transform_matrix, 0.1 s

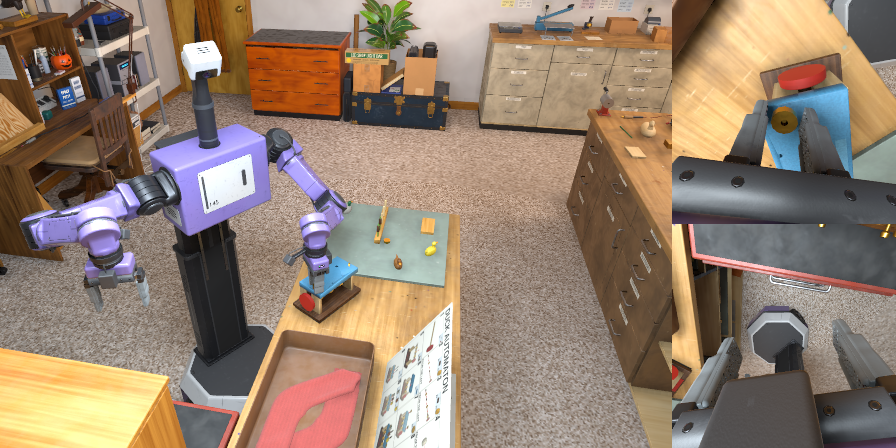R 418 -482 333, 0 0 -100, -57 -82 0, 94. L 511 32 133, 0 -1 -100, -94 35 0, 33. Base. Camera 1393 -713 1130, -60 57 -56, 69 72 -1
right matrix: 0.823 -0.568 0.001 0.418 -0.568 -0.823 0.003 -0.482 -0.001 -0.003 -1.000 0.333; gripper: 0.094
left matrix: -0.354 -0.935 -0.005 0.511 -0.935 0.354 -0.011 0.032 0.012 0.001 -1.000 0.133; gripper: 0.033
base: 0.000 0.000 0.000

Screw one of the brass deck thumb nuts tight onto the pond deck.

right matrix: 0.823 -0.568 0.001 0.418 -0.568 -0.823 0.003 -0.481 -0.001 -0.003 -1.000 0.333
left matrix: -0.204 -0.979 -0.003 0.511 -0.979 0.204 -0.011 0.031 0.011 0.001 -1.000 0.132
